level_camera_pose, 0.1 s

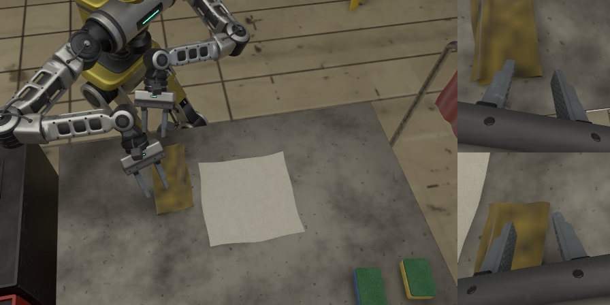R -175 1040 552, 34 76 -55, -85 0 -53, 44. L -197 1040 736, -5 71 -71, -100 0 8, 44. Camera 1986, 2 84 54, 100 -2 0
R456760388534576445415500447044 L451760434495571429400500508044

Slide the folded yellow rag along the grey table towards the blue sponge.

hold
